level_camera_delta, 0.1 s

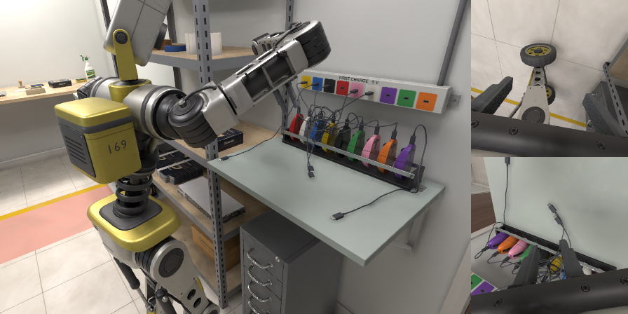R 172 253 908, 41 89 -18, -78 44 45, 32. L -459 885 1010, 9 92 -37, 80 16 58, 110. Base. Camera 1408, -1 43 90, 100 3 0

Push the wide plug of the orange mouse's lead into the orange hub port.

R501526484509542493500 L500500500 B500500500
